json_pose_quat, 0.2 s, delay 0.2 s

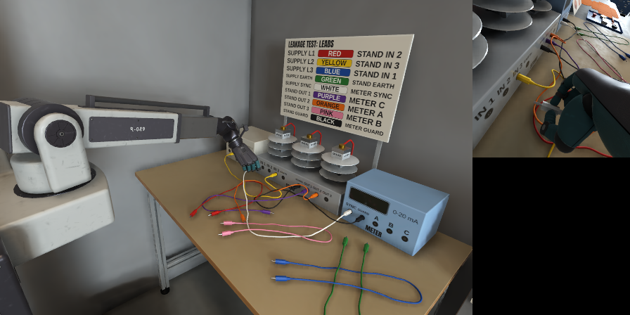R 749 -35 66, 36 3 -93, -22 -97 -11, 0, tips 17 37 104, 20 58 103, 7 32 70, -8 29 64, -17 31 56. Base. Camera -77 -676 557, 69 62 -38, 67 -74 1
{"arm": {"position": [0.749, -0.035, 0.066], "rotation": [0.035, -0.976, 0.117, -0.183], "gripper": 0.000, "thumb": [0.017, 0.037, 0.104], "index": [0.020, 0.058, 0.103], "middle": [0.007, 0.032, 0.070], "ring": [-0.008, 0.029, 0.064], "little": [-0.017, 0.031, 0.056]}, "base": [0.000, 0.000, 0.000]}

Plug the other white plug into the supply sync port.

{"arm": {"position": [0.781, 0.062, 0.059], "rotation": [0.048, -0.977, 0.110, -0.177], "thumb": [0.019, 0.050, 0.097], "index": [0.021, 0.048, 0.096], "middle": [0.007, 0.032, 0.069], "ring": [-0.008, 0.029, 0.062], "little": [-0.016, 0.031, 0.057]}}
